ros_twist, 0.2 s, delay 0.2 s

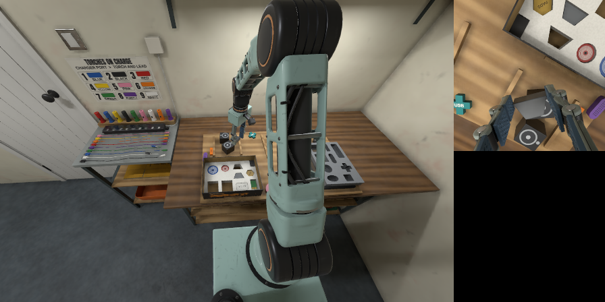R 535 34 155, 1 0 -100, -70 72 -1, 50. Base. Camera -5 130 724, 62 -4 -78, -7 -100 0

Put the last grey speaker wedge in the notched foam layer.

twist: {linear: {x: -0.109, y: 0.008, z: -0.001}, angular: {x: 0.00, y: -0.02, z: -0.68}}
gripper: {position: 0.044}
cmd_vel: {linear: {x: 0.000, y: 0.000}, angular: {z: 0.00}}
